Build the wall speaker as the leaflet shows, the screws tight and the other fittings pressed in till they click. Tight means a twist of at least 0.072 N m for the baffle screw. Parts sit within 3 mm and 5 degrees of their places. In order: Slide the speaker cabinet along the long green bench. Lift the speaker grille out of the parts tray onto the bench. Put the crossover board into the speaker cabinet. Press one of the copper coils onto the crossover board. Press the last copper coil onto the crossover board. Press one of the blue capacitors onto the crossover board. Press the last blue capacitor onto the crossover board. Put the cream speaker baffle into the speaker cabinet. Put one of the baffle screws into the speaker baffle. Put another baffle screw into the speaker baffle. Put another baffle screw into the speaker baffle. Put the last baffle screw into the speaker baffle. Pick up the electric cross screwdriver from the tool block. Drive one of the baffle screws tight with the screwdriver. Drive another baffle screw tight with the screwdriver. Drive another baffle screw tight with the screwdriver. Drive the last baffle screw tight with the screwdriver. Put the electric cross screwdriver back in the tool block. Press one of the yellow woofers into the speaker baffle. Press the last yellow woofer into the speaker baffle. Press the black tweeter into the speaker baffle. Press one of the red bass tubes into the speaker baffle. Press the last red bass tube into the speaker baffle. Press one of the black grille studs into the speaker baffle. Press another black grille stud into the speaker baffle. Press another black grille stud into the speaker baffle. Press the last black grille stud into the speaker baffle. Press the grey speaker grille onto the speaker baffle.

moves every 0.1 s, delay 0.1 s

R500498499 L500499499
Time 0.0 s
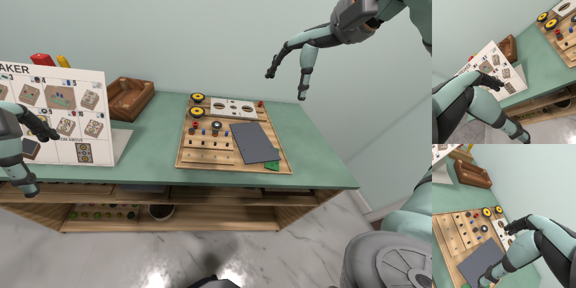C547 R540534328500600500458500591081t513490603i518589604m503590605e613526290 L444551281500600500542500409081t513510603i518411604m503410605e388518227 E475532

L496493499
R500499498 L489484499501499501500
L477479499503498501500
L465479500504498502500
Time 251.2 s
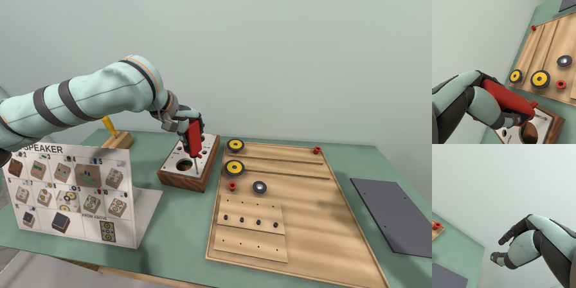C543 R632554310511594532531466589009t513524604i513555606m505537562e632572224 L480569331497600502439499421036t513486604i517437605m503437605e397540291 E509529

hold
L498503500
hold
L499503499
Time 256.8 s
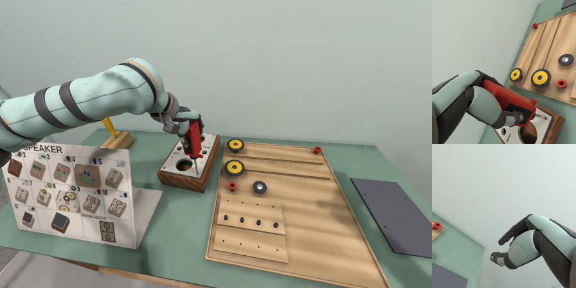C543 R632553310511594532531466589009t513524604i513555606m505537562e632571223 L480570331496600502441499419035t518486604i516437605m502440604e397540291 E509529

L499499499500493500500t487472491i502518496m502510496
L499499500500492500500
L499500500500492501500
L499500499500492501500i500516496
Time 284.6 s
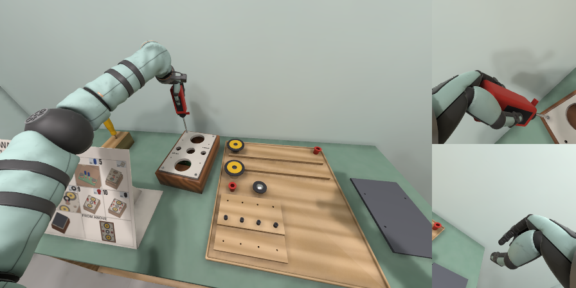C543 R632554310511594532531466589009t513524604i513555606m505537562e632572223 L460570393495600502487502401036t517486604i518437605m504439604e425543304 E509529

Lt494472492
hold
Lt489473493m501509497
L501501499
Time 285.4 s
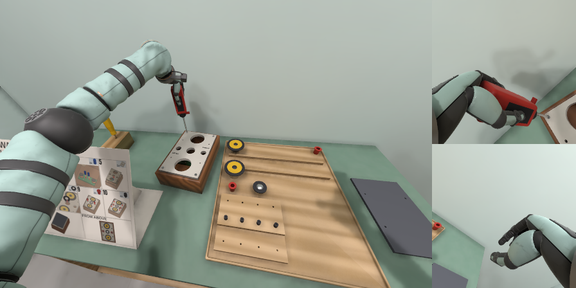C543 R632553310511594532531466589009t513524604i513555606m505537562e632572223 L460570393495600502488501401035t520486604i516437605m503441604e425543304 E509529

L500499498500494499500
L500499498501493500500t485472492
L499499498501493500500
L499499498500492500500i500517496
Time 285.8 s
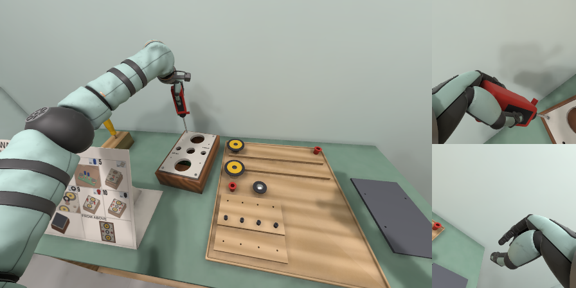C543 R632553310511594532531466589009t513524604i513555606m505537562e632572223 L460570393495600502499502400036t516487605i518437605m504440604e426542304 E509529

L499499498500492500500
L498499498500492500500
L498499498500493500500
L498498498500496500500
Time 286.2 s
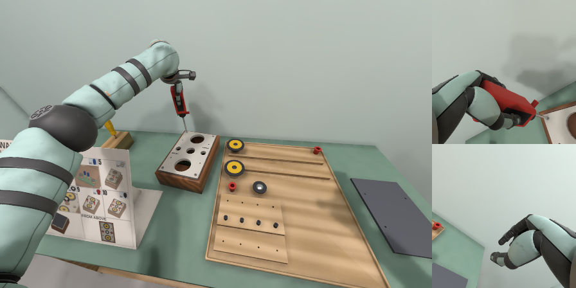C543 R632554309511594532531466589009t513524604i513555606m505537562e632572223 L460570392496600501513502401036t511486604i519437605m504438605e428541304 E509529

L498497498
L498495498t495473492i500516496
L498493498
L499491498
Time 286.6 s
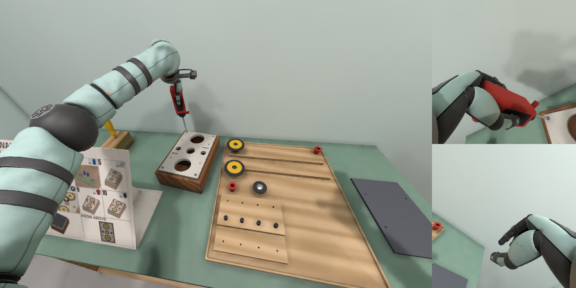C543 R632553309511594532531466589009t513524604i513555606m505537562e632571222 L460570392496600501516502401036t510486604i519437605m504438605e429541304 E509529

L499489497
L499490496500501501500t497473492
hold
hold
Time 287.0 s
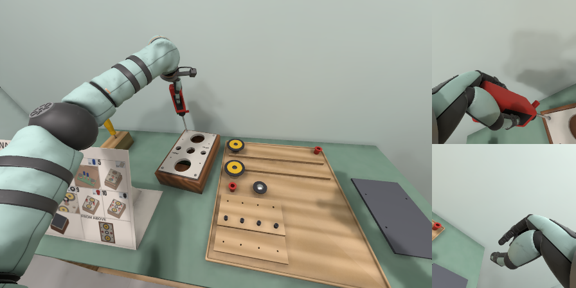C543 R632553309511594532531466589009t513524604i513555606m505537562e632571222 L460568392495600501516502401036t511486604i520437605m504438605e429540304 E509529

hold
L497486494500502500500
L492478490500503500500t498473492
L481479480500506501500
L472481470500509501500e456496486
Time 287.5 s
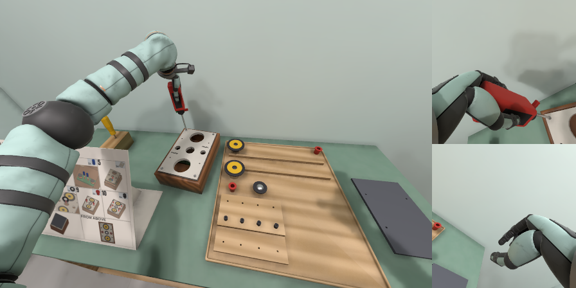C543 R632553309511594532531466589009t513524604i513555606m505537562e632571222 L458565391496600501515502401036t511487604i520437605m505438605e427539303 E509529

L466488465500511501500e450498481
L464495463499512501500e451502477
L465498463498512501500e456503475
L467499463497512501500t493475493i499520496e460502472
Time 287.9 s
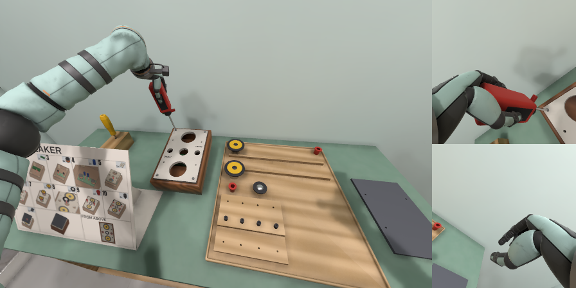C543 R632554309511594532531466589009t513524604i513555606m505537562e632572222 L445561378494600504500504400036t516485604i519435605m504437605e404538294 E509529

L468501464496512501500e464501470
L471504467496511501500e470500471
L479507475497508501500
L488510484497505500500
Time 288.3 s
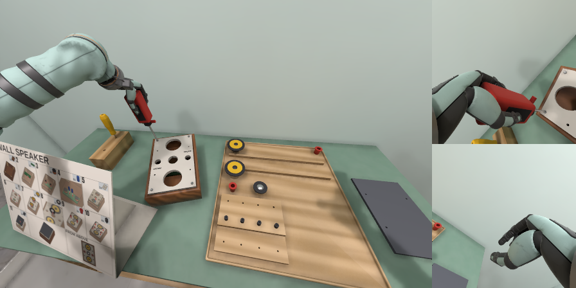C543 R632553309511594532531466589009t513524604i513555606m505537562e632571222 L431563363493600505484504401036t514485605i518435605m504437605e387538280 E509529

L495507491497503500500
hold
hold
Lt491475492i501521495
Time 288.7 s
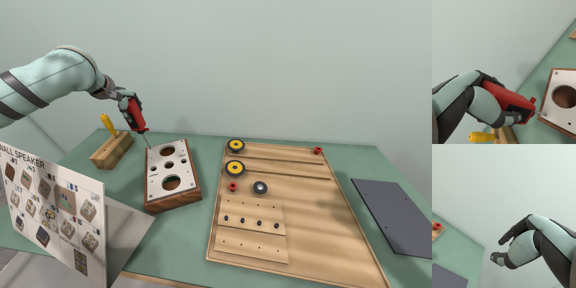C543 R632553309511594532531466589009t513524604i513555606m505537562e632572222 L428567359493600503481502402036t517485605i517434606m504438605e383539276 E509529

B500501500
Lt500474493i499516496 B500507500
Lt505473493i498514496 B500519500
B500533501
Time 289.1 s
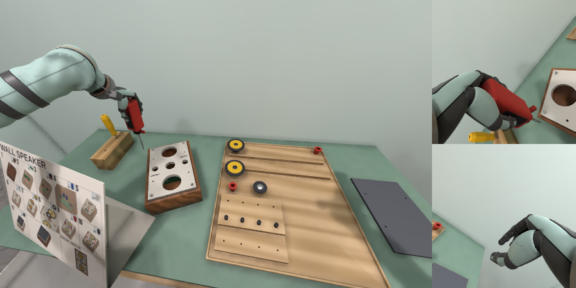C543 R632554310511594532531466589009t513524604i513555606m505537562e631572223 L428567359493600503480501402036t505486604i520438606m505437605e382539277 E509529

L492503500t507473493i498515496m499514495 B500544501
B500553501
L497499499 B501558501
Lt506473493 B501559501
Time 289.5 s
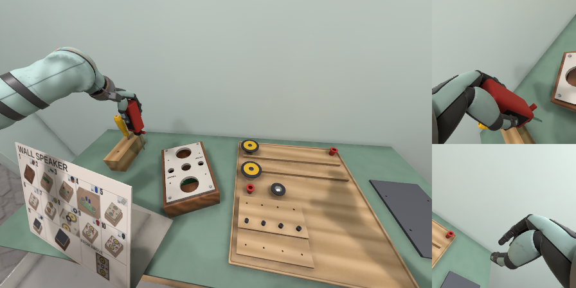C543 R631553310511594532531466589009t513524604i513555606m505537562e631571223 L427568359493600502480501402036t508486604i519438606m504437605e382539276 E509529

B500558501
B500553501
B500545501
B500534500
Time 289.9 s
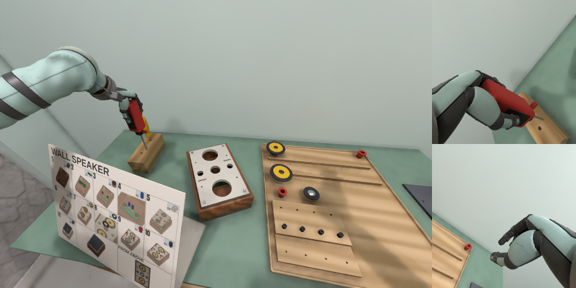C543 R632553310511594532531466589009t513524604i513555606m505537562e633572223 L428568360493600502480501402036t511486604i518437606m504438604e384539276 E509529

B500522500
L506495498
Lt505472493i499516496m500512496
hold
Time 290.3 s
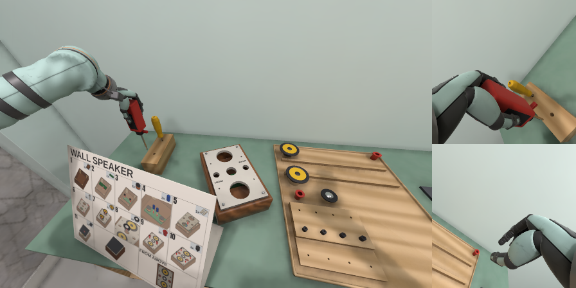C543 R633553309511594532531466589009t513524604i513555606m505537562e634572223 L429568360493600502480501402036t511486604i518437606m504438604e386539277 E509529

hold
hold
hold
hold
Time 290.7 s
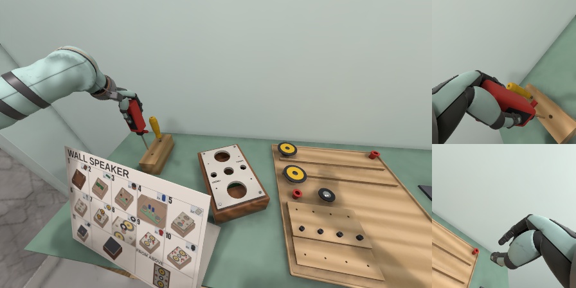C543 R632554310511594532531466589009t513524604i513555606m505537562e632572223 L428568360493600502480501402036t513486605i518437606m504438604e383539277 E509529

hold
hold
L504503500499500498500
L505509501497500497500
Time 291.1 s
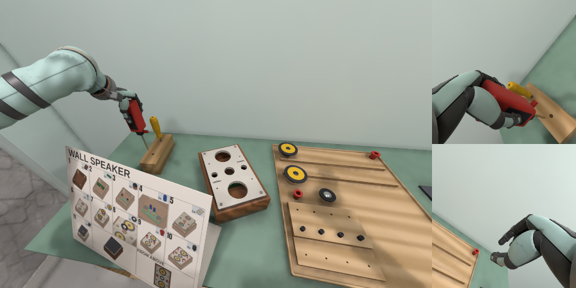C543 R632554310511594532531466589009t513524604i513555606m505537562e632572223 L428568360493600502480501402036t513486605i518437606m504438604e383539276 E509529

L503509501498500497500
L502507500
L501505499
L500503498
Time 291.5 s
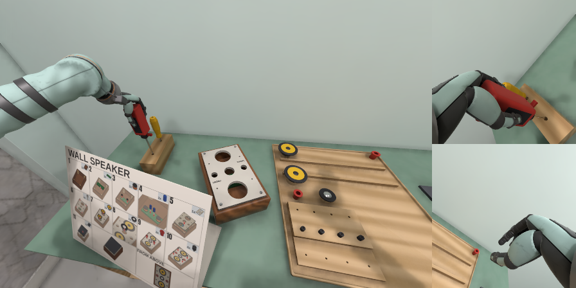C543 R632554310511594532531466589009t513524604i513555606m505537562e632572223 L430573360497600500480499402036t514486605i518437606m504438604e384541277 E509529

L500501498
hold
hold
hold
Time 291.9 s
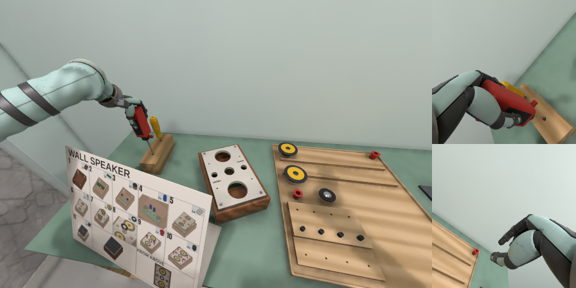C543 R632554310511594532531466589009t513524604i513555606m505537562e632572223 L430574360497600500480499402036t513486605i518437606m504438604e384542278 E509529

hold
hold
L500496499
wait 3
L500505499
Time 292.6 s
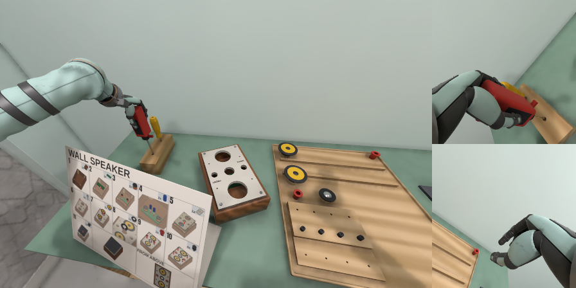C543 R632554310511594532531466589009t513524604i513555606m505537562e632572223 L430574360497600500480499402036t514486605i518437606m504438604e384542278 E509529

L500514498
L500518498
L500519499
L500517499
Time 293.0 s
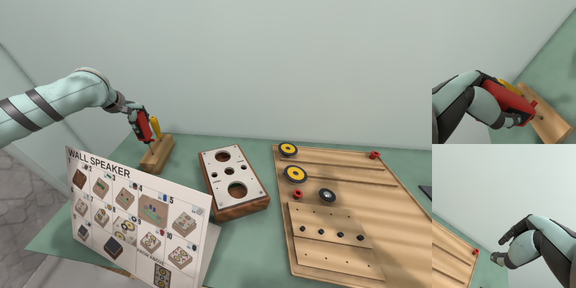C543 R632554310511594532531466589009t513524604i513555606m505537562e632572223 L430580360497600500480499402036t513486605i518437606m504438604e383544277 E509529

L500514499
L500510499
L500505499
L500501498
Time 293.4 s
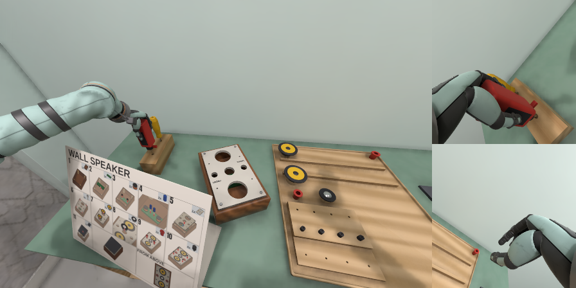C543 R632553310511594532531466589009t513524604i513555606m505537562e632572223 L430588360497600499480499402036t513486605i518437606m504438604e383546277 E509529

hold
hold
L500498499t501479495i499513497m500509497
Lt500493499i500505499m500503499
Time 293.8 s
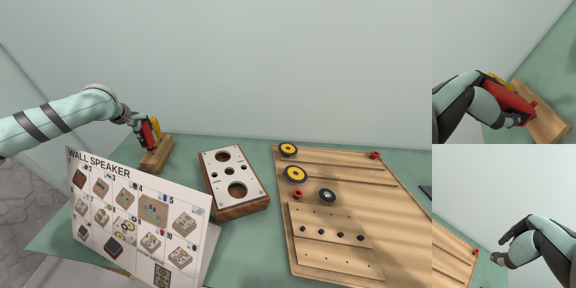C543 R632553310511594532531466589009t513524604i513555606m505537562e632572223 L430589360497600500480499402036t513486605i518437606m504438604e383547277 E509529

Lt500501500i500499500m500499500
Lt500501500i500499500m500499500
Lt500501500i500498500m500498500
Lt500502500i500498500m500498500
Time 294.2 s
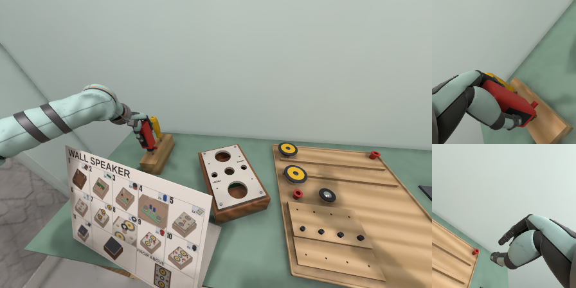C543 R632554310511594532531466589009t513524604i513555606m505537562e632572223 L430589360497600500480499402041t513489605i518435606m504436605e383547277 E509529

Lt500505500i500495500m500495500
Lt500509500i500490500m500489501
Lt500512500i500486500m500485501
Lt500515499i500484499m500482500
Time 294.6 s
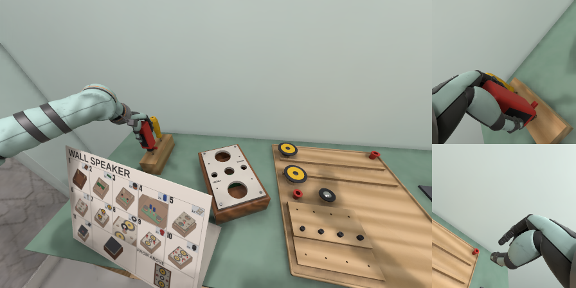C543 R632554310511594532531466589009t513524604i513555606m505537562e632572223 L430588360497600500480499402055t513495605i518427606m503428606e383547277 E509529

Lm500489499
hold
hold
Lm500499500
hold
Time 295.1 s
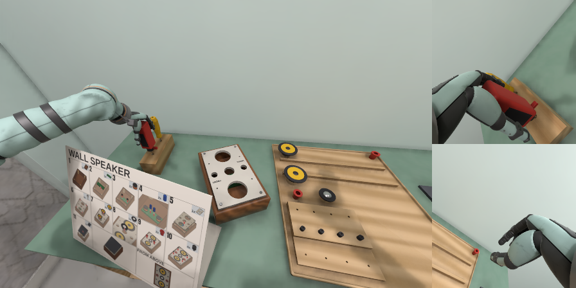C543 R632554310511594532531466589009t513524604i513555606m505537562e632572223 L430588360497600500480499402081t513508604i518414605m503413605e383547277 E509529

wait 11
R491497502499499500500t500495500i500506499 L500488499
R482499507497498501500t500490500i500511499 L500477499
R473510511496498501500t500485500i499516500 L499467499
R466522514495497501500t500483500i499517500e498499513 L498459499
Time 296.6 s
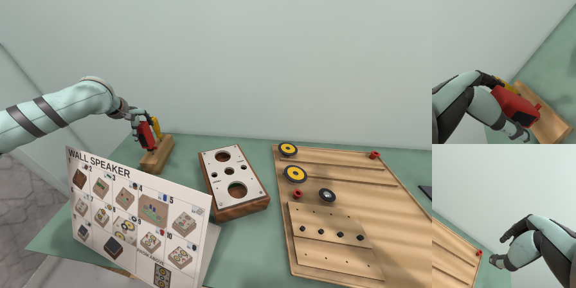C543 R626554312510595529530469590019t513518604i513562605m505537562e632569224 L430582361497600500480499402081t513508604i518414605m503413605e383545278 E509529

R464529515495496502500t500482500i500517500e495507517 L495455499502499500500
R464532515495496502500t500482499i500516499e493511520 L491456500505497499500
R464532515495497502500t500485498i500513498e492511522 L484464500509494498500
R463532515494497502500t500491499e490512525 L478473500512492498500
